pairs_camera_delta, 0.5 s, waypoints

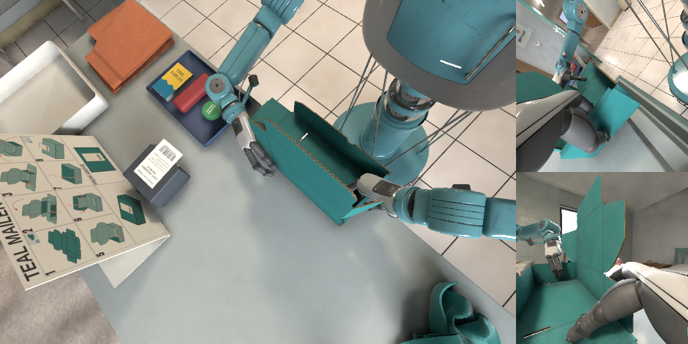R 45 -48 682, 80 48 37, -18 76 -62, 96, tips 30 -9 123, 21 101 126, 4 106 125. L 245 71 610, 2 45 89, 67 65 -35, 4, tips 12 -40 122, 18 -58 123, 4 -59 124. Base. Camera 1463, -15 -30 -94

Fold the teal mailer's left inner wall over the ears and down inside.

R: position x=+4 y=+0 z=+12 rotation rx=-1.5 ry=-1.1 rz=+0.3 grip=-1 thumb thumb_x=-16 thumb_y=-15 thumb_z=-7 index index_x=+0 index_y=+4 index_z=-1 middle middle_x=+0 middle_y=+0 middle_z=+0 | L: position x=+0 y=+3 z=+1 rotation rx=-0.2 ry=+0.3 rz=-0.2 grip=+8 thumb thumb_x=+0 thumb_y=+5 thumb_z=+0 index index_x=+0 index_y=-5 index_z=+0 middle middle_x=+0 middle_y=-5 middle_z=+1 | base forward=+0 left=+0 turn_left=+0.0
